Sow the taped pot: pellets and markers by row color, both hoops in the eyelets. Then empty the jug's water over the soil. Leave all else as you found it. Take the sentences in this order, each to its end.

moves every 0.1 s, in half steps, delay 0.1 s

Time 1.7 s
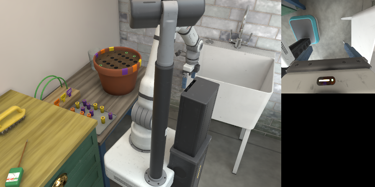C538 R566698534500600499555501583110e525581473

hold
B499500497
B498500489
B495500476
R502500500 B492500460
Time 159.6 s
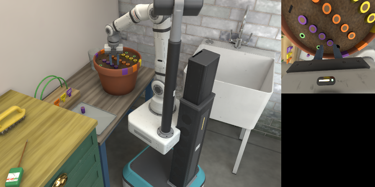C538 R457701588500600500600500507032e521598536

R421502419498496500500
R419514417498496500506
R421522419498496500500
R421528419500496500500
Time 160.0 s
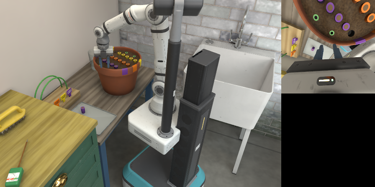C538 R443700573500600500600500510032e517598536

R423534420500494500500
R426542422
R428554426498496502500
R433564431498496502500
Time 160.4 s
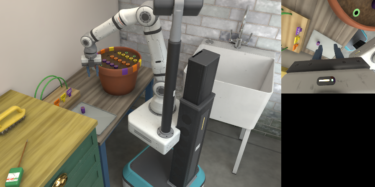C538 R427706557501600501599499513038e505601535

R440576438
R448586447498496500500
R458598460
R469606470
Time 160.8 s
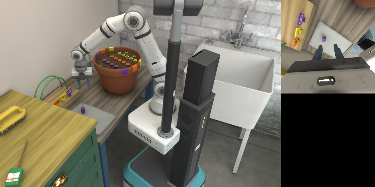C538 R415721544500600500599500515038e490606534

R481602483
R491590491
R497564496
R500538498
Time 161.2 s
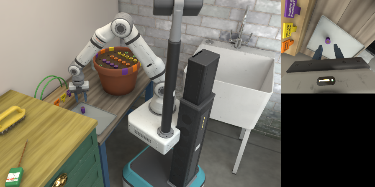C538 R411741540501600500599499516038e475615534

R500516500
R500508500
hold
R500500500
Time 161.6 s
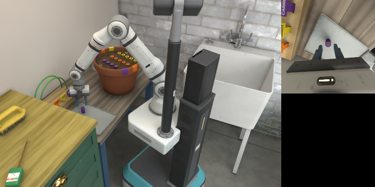C538 R411746540500600500599500516038e472617534

hold
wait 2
R500506500
R500514500
R500524502
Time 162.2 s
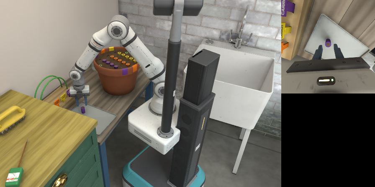C538 R411747540500600500599500516038e472617534

R500530502
R500528500
R500520500
R500510500
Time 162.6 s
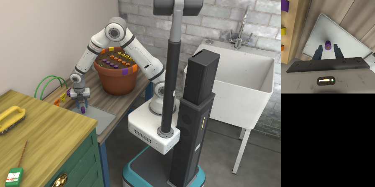C538 R411752540500600500599500516038e468620535

R500502500
hold
R500498500500500500475
R500500500
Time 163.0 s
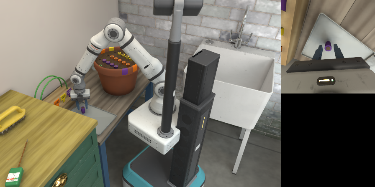C538 R411753540500600500599500516038e468620535

hold
hold
hold
hold
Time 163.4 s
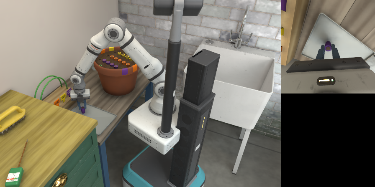C538 R411753540500600500599500516022e468620535

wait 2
R500488500
R500474500
R502448502
R505426503
R514406510
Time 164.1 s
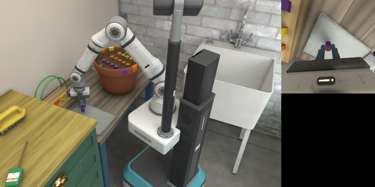C538 R411748540500600500599500516022e471618534

R525398517
R536398527
R546402536
R555410542
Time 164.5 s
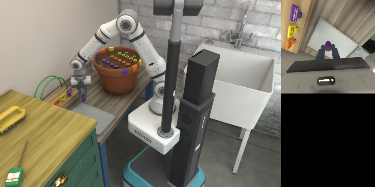C538 R415729543500600500599500516022e485609534

R559418546
R564424549
R566428553
R571432556
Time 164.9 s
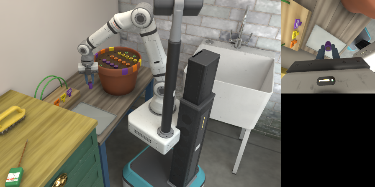C538 R426711553500600499599500516022e503601535

R573436558
R576442560
R576444560
R578448561
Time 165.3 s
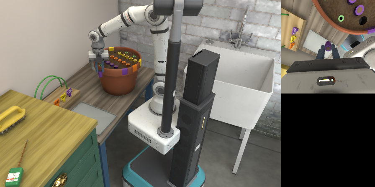C538 R441698564500600499599501516022e519598533

R580454563
R583470567
R581488567
R565522553
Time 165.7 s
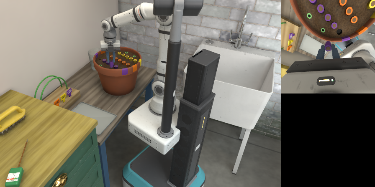C538 R457689577500600499599501516022e530597529

R544550536
R519552519
R505536507502502500500
R500518500
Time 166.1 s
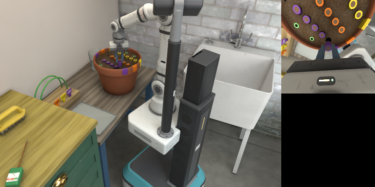C538 R467696585500600499599500516022e530597529

R500508500
hold
hold
hold
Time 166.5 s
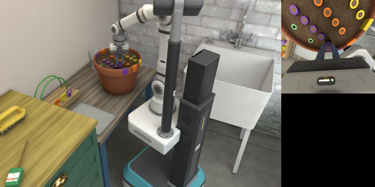C538 R467698585500600500599500515022e530597530

R500506500
R500512500
R500524500
R500532502
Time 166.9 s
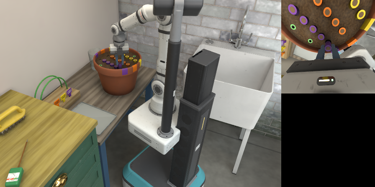C538 R467700585500600500599500515022e529597530

R500536502
R500534500
R500534498
R500530500
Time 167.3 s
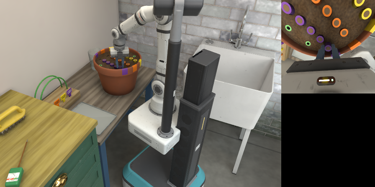C538 R467706585500600500599500515022e527597533

R500524500
R500520498
R500516498
hold
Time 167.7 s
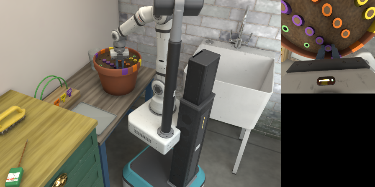C538 R467709585500600500599500515022e525597534

hold
R500508498
R500500498500500500510
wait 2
R500498500
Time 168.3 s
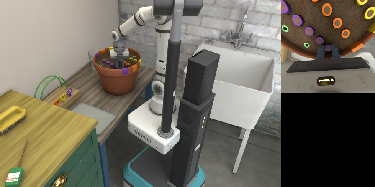C538 R467709585500600500599500515027e525597534

hold
hold
hold
R500486500
R498470498
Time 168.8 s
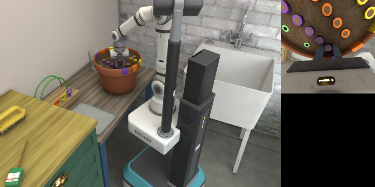C538 R467709585500600500599500515032e525597534

R483448492500502500500
R463438485500506500500
R431456474500514500500
R404484464500520500500
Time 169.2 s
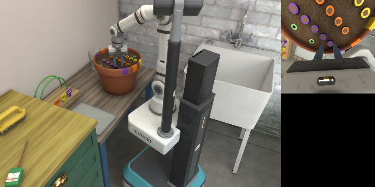C538 R463700584500600500599500513032e528597531

R387508458498522500500
R387520458498522500492
R389526458498522500500
R389532460500522502500
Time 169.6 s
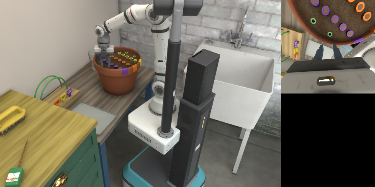C538 R443699576501600500600499499029e517598536

R389536460500520502500
R391536460500520502500
R389538460498522502500
R389538460498522502500
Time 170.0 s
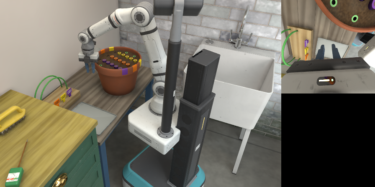C538 R421706568501600500599499484024e499603540

R391538460500522500500
R391540460500520500500
R393546459500520502500
R397552463498520502500
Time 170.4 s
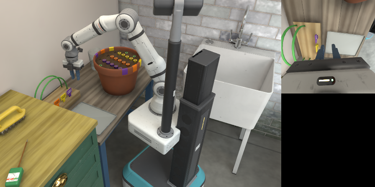C538 R399713559501600500595499470024e480612540

R415562470498518502500
R434568477500512502500
R464556489500506502500
R487538496
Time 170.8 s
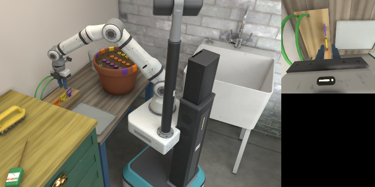C538 R381725553501600500591499458024e464624539

R500520502
R502510500
hold
hold
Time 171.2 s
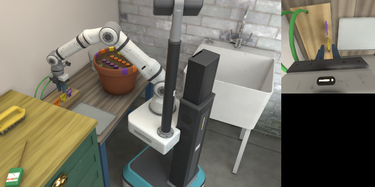C538 R380731552500600500591500458024e461627539

hold
R500508498
R499520496
R497534494
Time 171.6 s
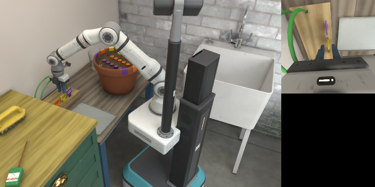C538 R380732552500600500591500458024e461627539

R497540496500498500500
R500536498
R502526500
R500514500
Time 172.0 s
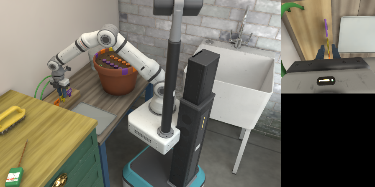C538 R379739551500600500591500459024e458630539

hold
hold
R500498500500500500476
hold
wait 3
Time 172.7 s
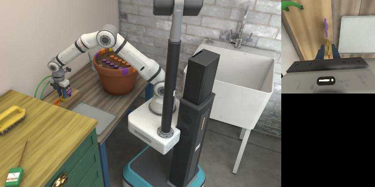C538 R379740551500600500591500459024e457631539

hold
hold
hold
hold
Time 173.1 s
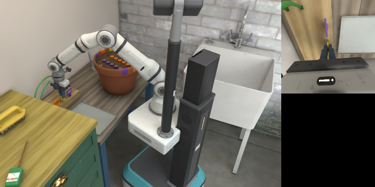C538 R379740551500600500591500459003e457631539

hold
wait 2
R500488500
R502472500
R502444500
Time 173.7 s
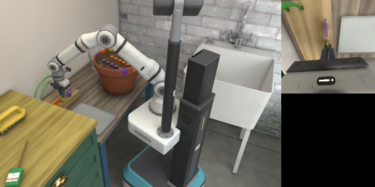C538 R379739551500600500591500459002e458631539

R502420500
R502400502
R505390505
R512386514500502500500
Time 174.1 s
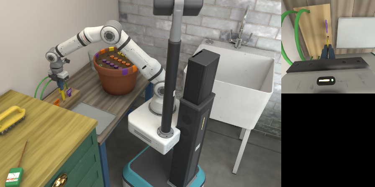C538 R380722551500600500591500459002e463625539

R520388523
R529396534500504500500
R539404545500504498500
R549416559500506498500
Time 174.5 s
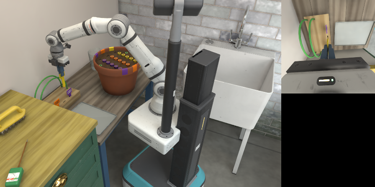C538 R384700557499600500590501457002e472618539

R557428568500506500500
R564442575500508500500
R567454581502508500500
R569464585502508498500
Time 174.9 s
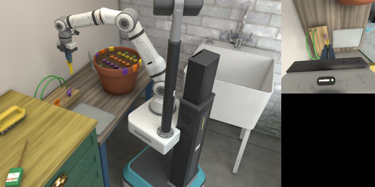C538 R396686571499600500588500452002e482611543

R571472586500508498500
R572478588500510500500
R572484588500510500500
R572486588502508500500
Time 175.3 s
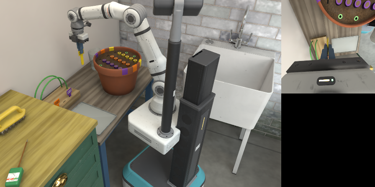C538 R410681589499600500585500447002e492607547

R572486588502508498500
R574484588502508498500
R574484588500508500500
R572486590500508500500
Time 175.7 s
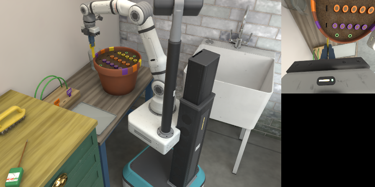C538 R424678607500600500582500442002e498606551

R572488590500510500500
R572492588502510498500
R574496588502508500500
R574504588502508500500
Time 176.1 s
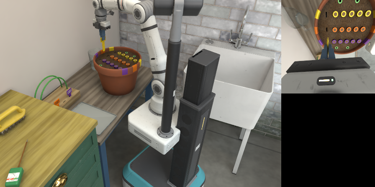C538 R439676625500600500578500437002e503606557

R570516587500508500500
R558532574500508498500
R545544556
R527544530
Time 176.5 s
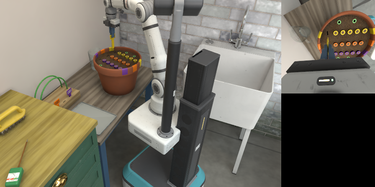C538 R452680641500600499574500433002e506608565

R510532511502502500500
R500518500
R498508498
R500502500
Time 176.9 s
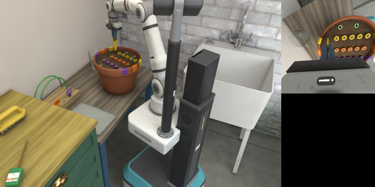C538 R454686644500600500574500432002e506609567

hold
hold
R498506498
R496512499
R498518498
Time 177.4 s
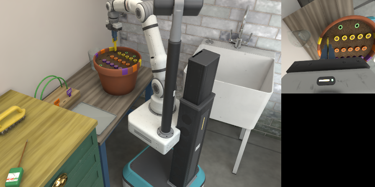C538 R454687644500600500574500432002e505609568

R500520500
R500528500
R500532500
R500534500
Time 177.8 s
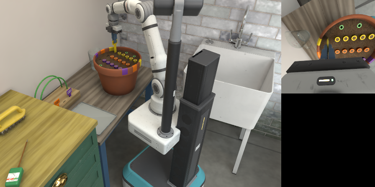C538 R454692643500600500574500432002e505609568

R500530502
R500524502
R500518500
R500512500
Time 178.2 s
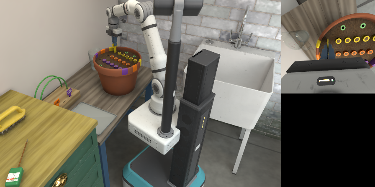C538 R454697643500600500574500432002e504610570

hold
hold
R500506502
R500500502500500500521
hold
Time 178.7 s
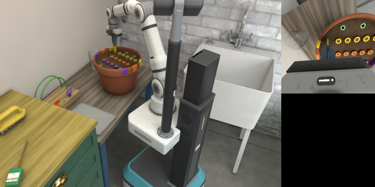C538 R454697643500600500574500432002e504610569

R500498500
hold
hold
R500500500
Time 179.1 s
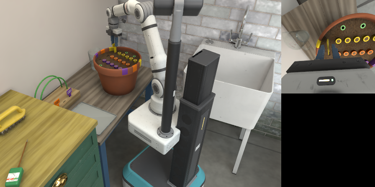C538 R454697644500600500574500432023e504610569

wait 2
R500488500
R500474498
R490456485500498500500
R477450467500496500500
R455466442500494500500
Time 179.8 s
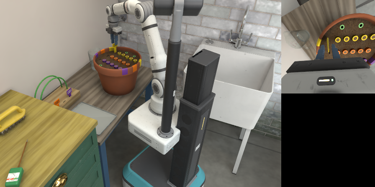C538 R453692643500600500574500433023e505609568

R440492422500494500500
R432514411500494500500
R432522411500494500500
R432526411498492500500
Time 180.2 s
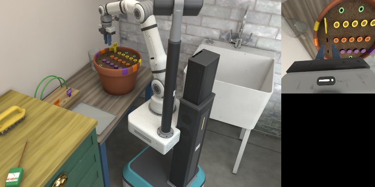C538 R442689629500600501576500436023e503607561

R432530411498492500500
R432530411498492500500
R432530411500494500500
R432528413500494502500
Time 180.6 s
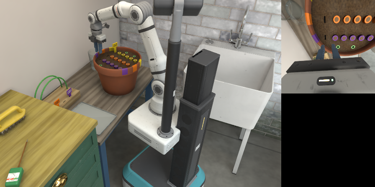C538 R429695610501600500580500440023e498607555

R432530413500492502500
R432530413498492500500
R432530413498492500500
R432530411498494500500
